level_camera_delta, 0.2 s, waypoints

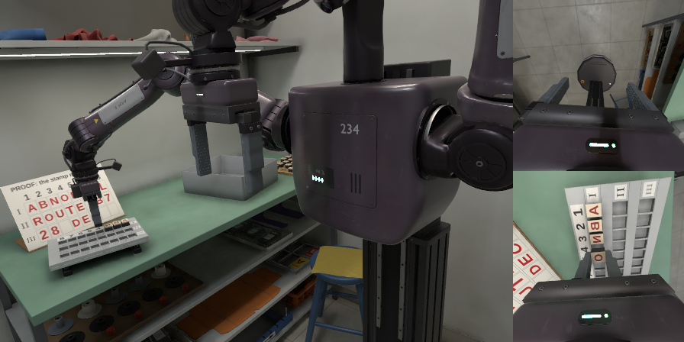R -510 374 941, 1 100 -1, 53 -2 -85, 26. L -51 126 439, 0 100 0, -62 0 78, 110. Base. Camera 469, -2 27 96, 100 8 0

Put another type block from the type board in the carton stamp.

R500510501500500500494 L500500500500500500500 B500500500
